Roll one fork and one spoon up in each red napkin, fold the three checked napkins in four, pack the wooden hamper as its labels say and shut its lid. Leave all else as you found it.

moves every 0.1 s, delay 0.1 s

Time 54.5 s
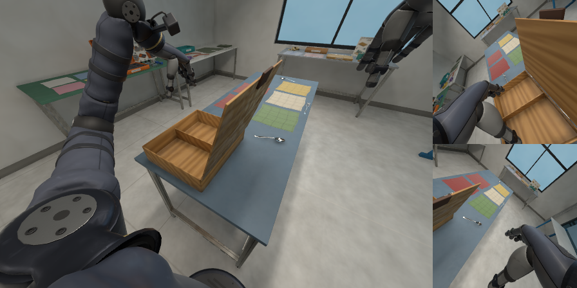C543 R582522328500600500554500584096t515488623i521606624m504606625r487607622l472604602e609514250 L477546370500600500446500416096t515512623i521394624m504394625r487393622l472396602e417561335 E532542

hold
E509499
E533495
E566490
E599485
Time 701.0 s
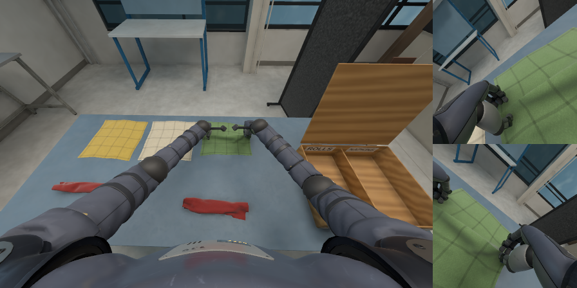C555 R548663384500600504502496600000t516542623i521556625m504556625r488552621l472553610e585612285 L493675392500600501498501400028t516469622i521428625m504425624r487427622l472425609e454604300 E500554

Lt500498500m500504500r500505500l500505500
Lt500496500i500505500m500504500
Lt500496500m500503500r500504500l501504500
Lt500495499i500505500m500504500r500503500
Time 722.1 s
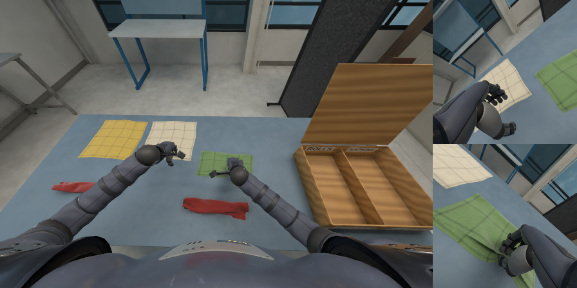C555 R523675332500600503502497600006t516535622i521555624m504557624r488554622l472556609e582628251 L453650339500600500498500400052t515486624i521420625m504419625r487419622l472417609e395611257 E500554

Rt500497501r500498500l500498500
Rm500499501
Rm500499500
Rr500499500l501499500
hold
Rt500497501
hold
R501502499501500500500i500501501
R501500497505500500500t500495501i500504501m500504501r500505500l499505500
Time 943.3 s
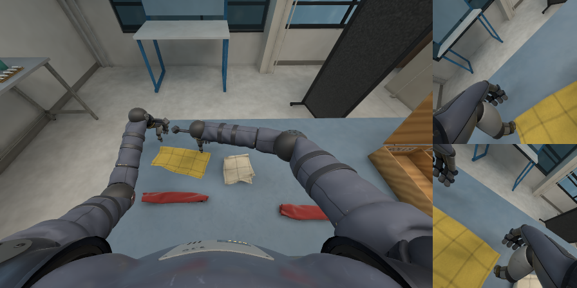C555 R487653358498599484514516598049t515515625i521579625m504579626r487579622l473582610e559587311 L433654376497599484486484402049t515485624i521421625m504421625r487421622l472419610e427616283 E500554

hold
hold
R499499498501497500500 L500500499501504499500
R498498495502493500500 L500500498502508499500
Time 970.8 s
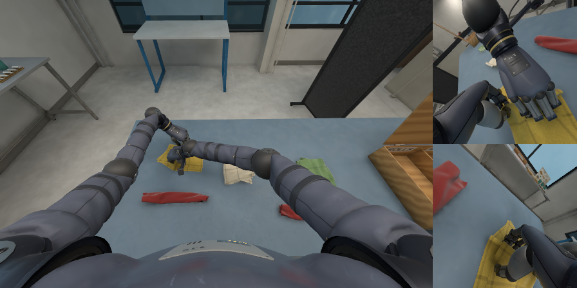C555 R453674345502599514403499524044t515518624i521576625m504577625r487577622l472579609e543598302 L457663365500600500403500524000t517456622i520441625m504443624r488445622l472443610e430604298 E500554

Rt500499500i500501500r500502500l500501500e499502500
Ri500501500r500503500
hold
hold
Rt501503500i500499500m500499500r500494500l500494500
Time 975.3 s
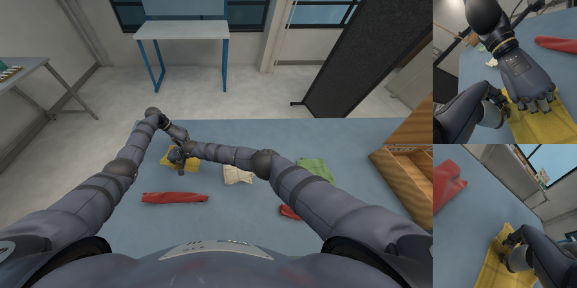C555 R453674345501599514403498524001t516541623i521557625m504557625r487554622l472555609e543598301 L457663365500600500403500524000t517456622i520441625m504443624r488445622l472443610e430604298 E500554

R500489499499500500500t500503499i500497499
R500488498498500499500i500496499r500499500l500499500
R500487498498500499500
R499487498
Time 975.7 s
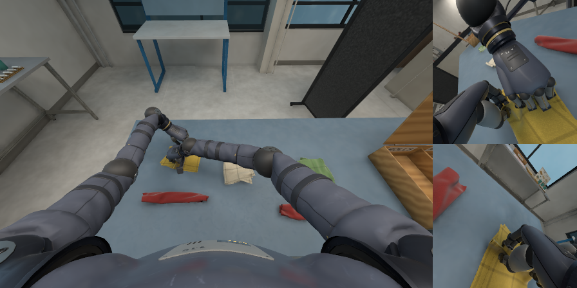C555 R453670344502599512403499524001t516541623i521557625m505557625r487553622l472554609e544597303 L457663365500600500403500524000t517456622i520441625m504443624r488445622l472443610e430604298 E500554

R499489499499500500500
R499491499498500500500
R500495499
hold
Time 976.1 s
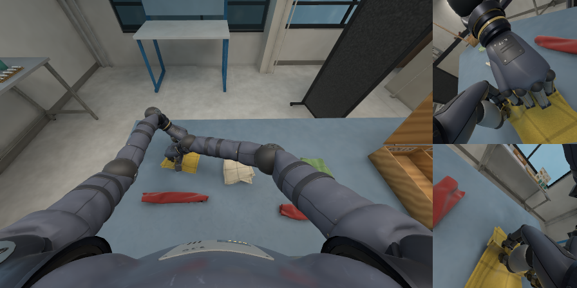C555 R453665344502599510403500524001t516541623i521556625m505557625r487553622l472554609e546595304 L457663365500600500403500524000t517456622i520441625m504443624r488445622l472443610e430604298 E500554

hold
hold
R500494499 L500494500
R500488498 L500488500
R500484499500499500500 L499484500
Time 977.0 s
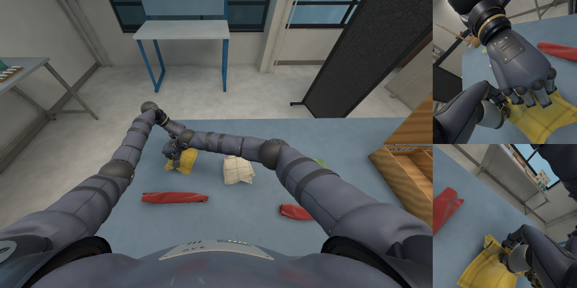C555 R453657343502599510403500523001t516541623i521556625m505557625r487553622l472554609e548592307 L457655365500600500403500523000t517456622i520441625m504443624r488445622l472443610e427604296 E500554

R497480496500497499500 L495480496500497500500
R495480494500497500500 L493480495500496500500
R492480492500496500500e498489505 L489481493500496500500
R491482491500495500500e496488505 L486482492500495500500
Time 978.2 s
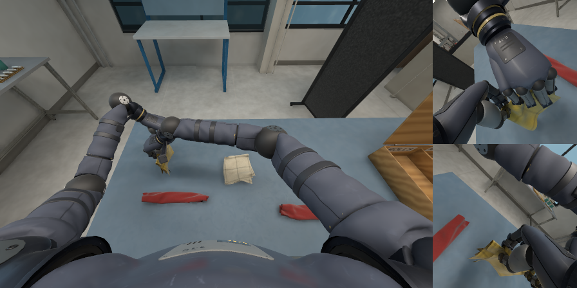C555 R442636333500599511400500503001t516541623i521556625m505557625r487553622l472554609e544582311 L442634355499600501400499504000t517456622i520441625m504443624r488445622l472443610e409605285 E500554

hold
R501504500500500501500 L501505500
R503510500500500502500 L503510500500500502500
R505514500500500503500 L504514500500500503500
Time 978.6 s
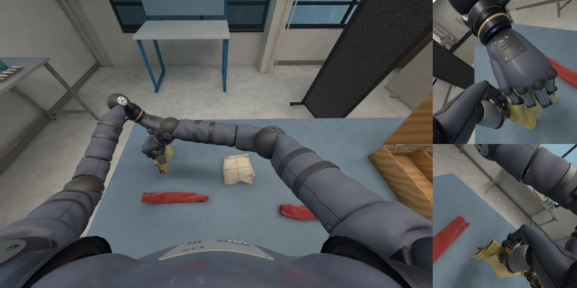C555 R442637332500599511400499503001t516541623i521556625m505557625r487553622l472554609e543582311 L441635354499600500400499503000t517456622i520441625m504443624r488445622l472443610e408605284 E500554

R505515500500500504500 L505514500500500503500
R507516500500500504500 L507515500500500504500
R507516500500500504500 L508516500501500505500
R510517500500500505500 L510516500501500506500
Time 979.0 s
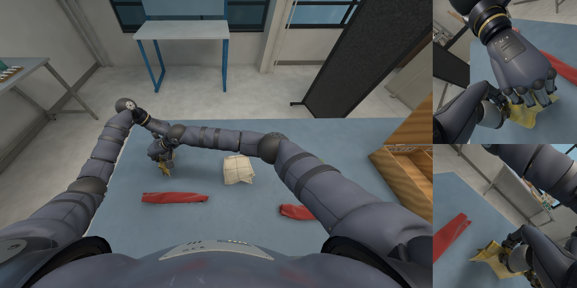C555 R444644332494599511400494503001t516541623i521556625m505557625r487553622l472554609e547587309 L443641355493600500400493503000t517456622i520441625m504443624r488445622l472443610e409607284 E500554

R512516500499500507500 L512516500500500506500
R515516501499500508500 L516516500500500507500
R517516501500500509500 L518515501500500508500
R518516500500500509500 L520515501500500509500
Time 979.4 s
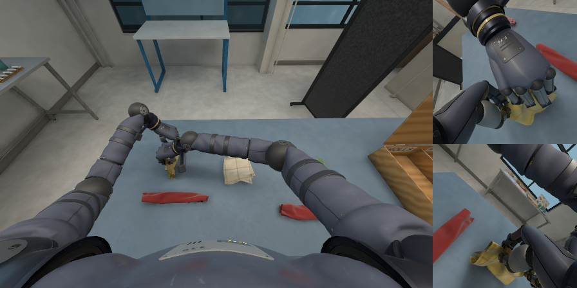C555 R449651332484598510401484503001t516541623i521556625m505557625r487553622l472554609e554594306 L449649354483599500401483503000t517456622i520441625m504443624r488445622l472443610e412608284 E500554

R519515500500500509500 L520515500500500509500
R520515500500500509500 L520515500500500509500
R520516501500500508500 L520515501500500508500
R520516501500500508500 L521516501500500508500
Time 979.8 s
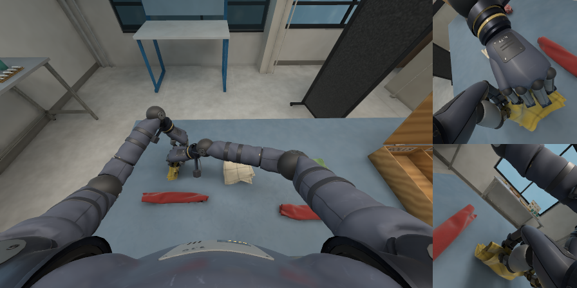C555 R456657332471595510404471503001t516541623i521556625m505557625r487553622l472554609e565600302 L457655355470595500405470503000t517456622i520441625m504443624r488445622l472443610e418610287 E500554

R520516501499500507500 L521516500500500507500
R521516500499500507500 L521515500500500507500
R521515500500500507500 L521514500500500506500
R520514500500500506500 L521513500500500506500
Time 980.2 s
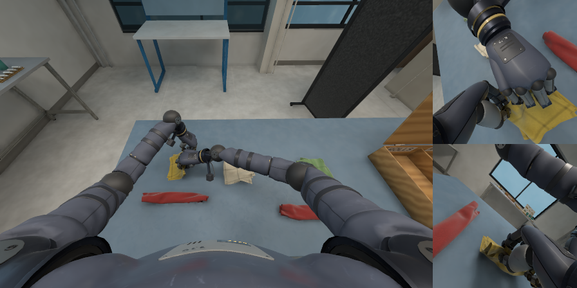C555 R464663333462592510408462503001t516541623i521556625m505557625r487553622l472554609e572607295 L464661355461592499408461503000t517456622i520441625m504443624r488445622l472443610e426610289 E500554

R519512500500499505500 L520512500500500505500
R519511500500499504500 L520511501500500504500
R519510501500500503500e511507488 L519510501501500503500e512496508
R518508501500500502500 L519508500501500502500i500508498e507493510
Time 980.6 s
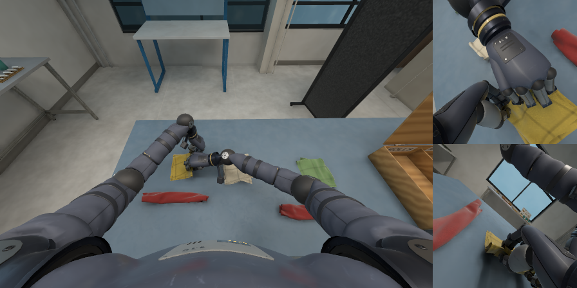C555 R473669333454588509411454503001t516541623i521556625m505557625r487553622l472554609e577614286 L474667355454589499411454503000t517456622i520441625m504443624r488445622l472443610e434610292 E500554

R518508501500500502500 L517507500500500502500e507492510
R516507500500500502500 L517506500500500502500r500501500l501501500e508492510
R515506500500500502500 L516506500i500509497e508493509
R514505500 L513504500500500501500e509496506
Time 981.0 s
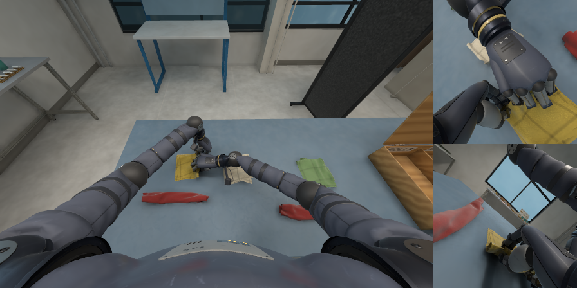C555 R480672333452587510413451503001t516541623i521556625m505557625r487553622l472554609e580616282 L481670355451587500413451503000t517457622i521442625m504443624r488446622l472444610e437607296 E500554

R512504500500500501500 L511503500e509498504
L507502500
R502500500
hold
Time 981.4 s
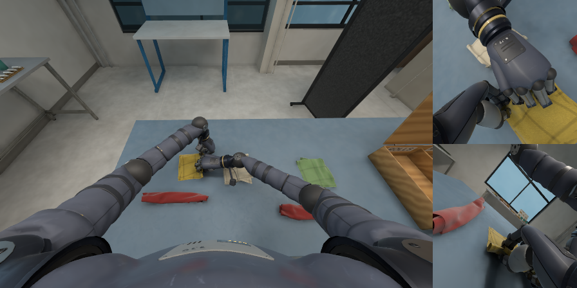C555 R484673333450586510413450503001t516541623i521556625m505557625r487553622l472554609e582617280 L485671355450587499413450503000t517457622i521442625m504443624r488446622l473444610e440606298 E500554

R500500500
hold
hold
R502499500 L502499500i499508497
R505499500t499500500i500499500m499500500r500502500l500503500 L505499500t499497499i499505498m501500500r500497500l499497500
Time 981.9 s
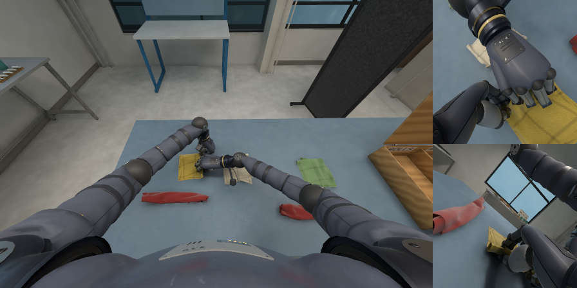C555 R484673333450586510413450503001t516541623i521556625m505557625r487553622l472554609e582617280 L485671355450587499413450503000t517457622i521442625m504443624r488446622l473444610e440606298 E500554

R508497500500500497500t499490501i500507500m499507500r500511500l500511500 L508496500500500498500t498510502i500495500m500493501r500491500l500494500
R510495500500500494500t499492501i500505500m500504500r500508499l500509500 L510494501500500495500t498512502m500494501r500491500
R512492501500500493500t500485501i500512500m500511500r500514499l500510500 L512492501500500493500t499520502i500486501m500487501r500487500l500490500
R514491499500500493500t500495500i500504500m500503500r500505500l500505500 L513492501500500492500t500508501i500496501m500497501r500495500l500493500
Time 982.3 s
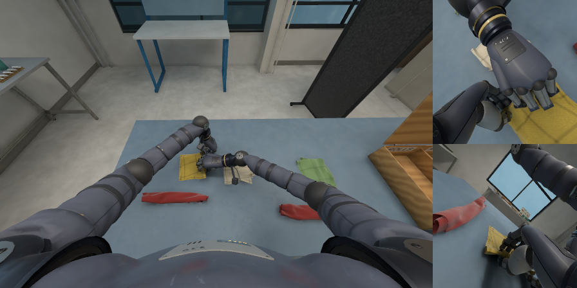C555 R488672333456589510411455503014t515533624i521562625m504562625r487561621l472563609e586614281 L488669355454589499411454503014t515467624i521438625m504437625r488438622l473439610e441606298 E500554

R514487499501500490500t500490500i500510500m500510500r500510500l500510500 L514487501501500490500t500510500i500491500m500491500r500490500l500488500
R513484498501500487500t500497500i500503500m500503500r500503500l500505500 L513483502501500487500t500503500i500498500m500498500r500497500l500494500
R509479498500500486500t500489500i500510500m500510500r500510500l501511500 L507479503500500486500t500510500i500490500m500491500r500490500l500489499
R503479497499500487500e507468526 L500478504500500487500t500503500i500497500m500498500r500498500l500497499
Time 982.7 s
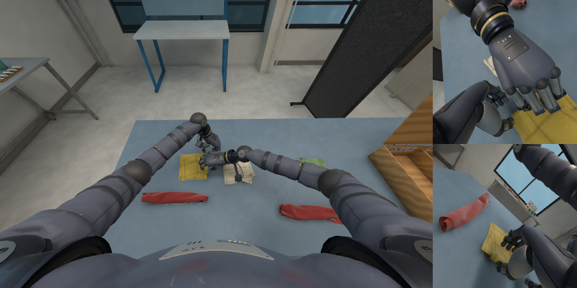C555 R494666332470595511405470502032t515524624i521570625m504570625r487571621l472572609e594605288 L495663356469595500405469503034t515477624i521429626m504429625r487428622l472427610e440606298 E500554

R499484500498499489500m500506500 L491481506501499489500t500506500i500494500m500494500r500494500l500494500
R497491502497498490500 L483485507501497491500t500503500i500498500m500497500r500498500l500497500
R496493504495498490500 L477486509500495491500t500504500i500497500m500496500r500496500l500496500
R496493505495497489500 L473485509500494490500t500503500i500497500m500497500r500497500l500497500
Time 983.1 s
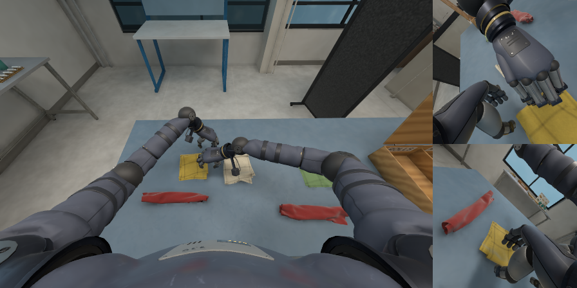C555 R495660332486599507401486501047t515516624i521577625m504578625r487578622l473580610e594595297 L491656359485599500401485500046t515484624i521423626m504423625r487422622l472420609e433607296 E500554

R495494505495497490500 L468484506501493490500
R496495504496498491500 L465485503501493491500t500502500i500498500m500498500r500498500l500498500
R498497502498499495500 L463486500500492494500t500502500
L463487497500490498500t500503500i500498500m500498500r500498500l500498500
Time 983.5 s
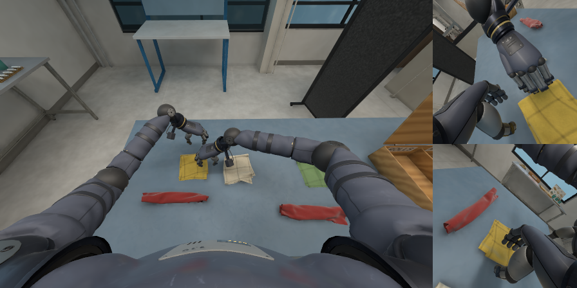C555 R494658334499600501400499499047t515516624i521577625m504578625r487578622l473580610e587590303 L480650361498600500400498491051t515486624i521420626m504420625r487420622l472417609e423607292 E500554

L464489494500489500500t500502500
L464490493500490500500t500502500i500497500m500498500r500497500l500498500e477502481
L465491491500491500500
L467493489500492500500t500502500m500498500
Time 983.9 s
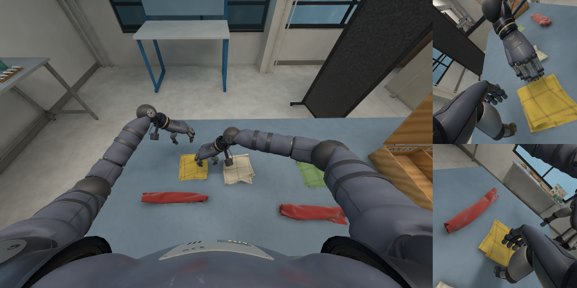C555 R494658334500600500400500498047t515516624i521577625m504578625r487578622l473580610e587590304 L462644359500600501403500474056t515489624i521417626m504418625r487417622l472414609e411608284 E500554

L471495489499493500500
L476497490499494500500
L486498494500496501500
hold
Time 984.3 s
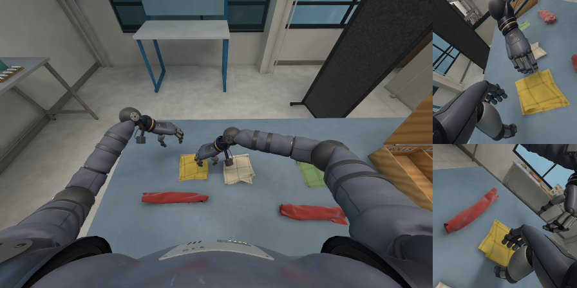C555 R494658334500600500400500498047t515516624i521577625m504578625r487578622l473580610e587590304 L450642355500600500406500465059t515490624i521417626m504416625r487416622l472414609e403607277 E500554

hold
hold
hold
R499502502t500501500r500498500l500498500 L497501495500497500500i500499500m500499500r500499500l501499500
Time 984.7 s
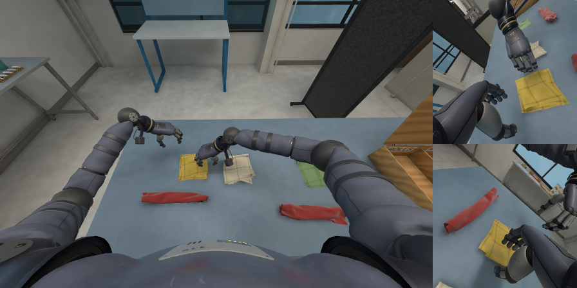C555 R494658334500600500400500498047t515516624i521577625m504578625r487578622l473580610e587590303 L450642355499600500407499464059t515490624i521417626m504416625r487416622l472414609e401607276 E500554

R498505504500499501500t500505500i500498500m500499500r500495500l500495500 L494501491500494500500t500502500i500498500m500498500r500498500l501498500
R497508505500498502500t500504500i500497500m500497500r500497500l500499500 L491502487500491500500l500498500
R497510506500498502500t500505500i500495500m500495500r500495500l500497500 L490502485500490499500t500503500i500497500m500498500r500497500l500499500
R497512506500498502500t500504500i500496500m500495500l500497500 L489501483500489499500l500498500
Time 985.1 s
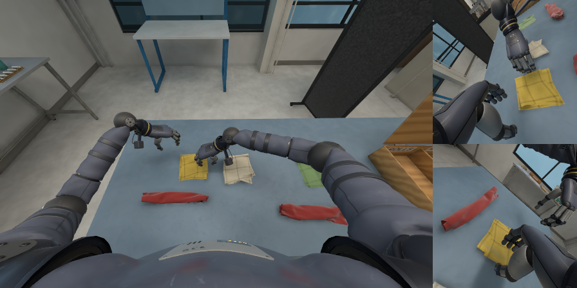C555 R493660336498600500400498496041t515519624i521575625m504576625r487574622l473577610e585591303 L447643351499600500411500455062t515492624i521415626m504414625r487414622l472412609e399608271 E500554

R497513506500498503500i500496500m500495500r500495500 L488502482500488500500t500503500i500497500m500497500r500497500l500497499
R497513506500498503500t500503500i500496500m500495500l500496500 L488502482500487501500
R498514504500498502500t500501500i499500500m501500500 L488502481500487500500t500502500i500498500m500497500r500498500l500498499
R498514503500498502500t500505499i500498500m500499500 L488502481500487500500l500499500
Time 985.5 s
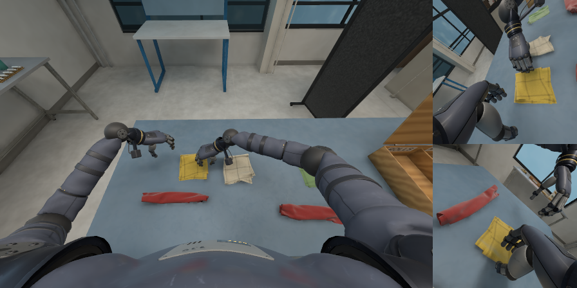C555 R492666339494600500400494493031t515523624i521570625m504569625r487569622l473572610e581595302 L442643343499600501420500439068t515495624i521412626m504411625r487411622l472409608e393608260 E500554

R499514502500498502500t499500500i499500500 L487502482499488500500t500502500i500498500m500498500r500498500l500498500
R499513502t500503500i500497500m500498500 L488502483499488500500
R499512502t500500501i500499500 L490502485500489500500t500503500i500498500m500498500r500498500l500499500
R499511501t500503500i500498500 L492501487500491500500e500503480
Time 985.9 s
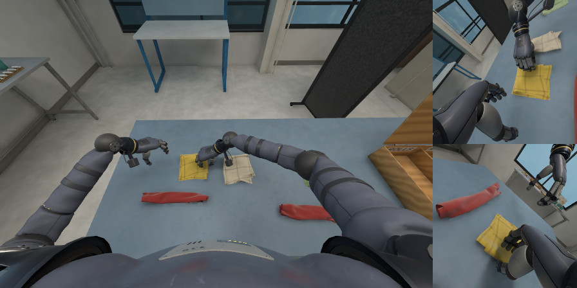C555 R491672340492600499401492491028t515526624i521568625m504569625r487568622l473571610e578599301 L437644336500600500433500426072t515497624i521410626m504409625r487409622l473408608e389608248 E500554

R500509501t500499500i501500500 L493501489500493500500e504505483
Rt500499500 L496501494500496500500e504504490
R500503500
hold
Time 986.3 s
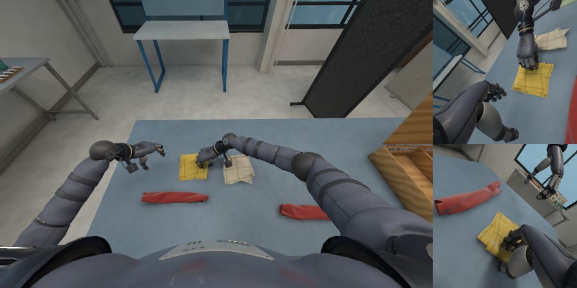C555 R491674341492600500401492491027t516527624i522568625m504568625r487568622l473571610e576600300 L434645332500600500440500420075t515498624i521409626m504408625r487408622l472407608e390609241 E500554

Ri499500500 L500500501
Rt499498500
R501503499
R500503499t499501500i500499500r500495500l500494500 L500500500
R500503499500500501500t500507499i500497499m500498499
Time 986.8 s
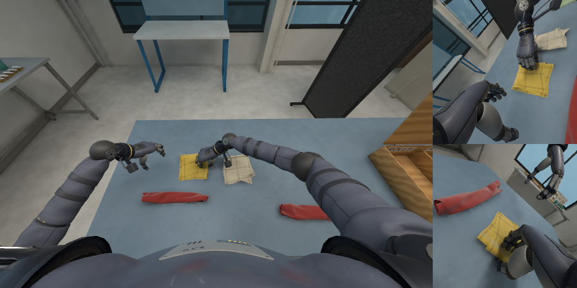C555 R490674340492600500401492491027t516526624i521568625m504568625r487568622l473571610e576600300 L434645332500600500440500420075t515498624i521409626m504408625r487408622l472407608e390609241 E500554

R499502500500500500500t500512498i500494499m500497499
R498502499500500498500t501515496i500493498m500496499
R496501499500500494500t501510498i500495499r500498500l500499500
R496499499501500491500t501508498i500495499m500497500r500498500l500498500e490487512
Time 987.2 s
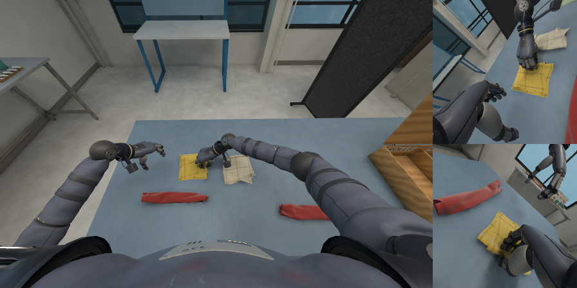C555 R490675340495600500401495491010t516538621i521562624m504565624r487563622l473565610e575600300 L434645332500600500440500420075t515498624i521409626m504408625r487408622l472407608e390609241 E500554

R496498500501500489500m500497500r500498500l500498500e487485513
R496498500501500488500t500505499i500496500m500497500r500497500l500497500
R496499500501500488500t500504499i500496500m500497500r500497500l500497500
R496500499501500489500t500504499i500496499m500497500r500497500l500497500
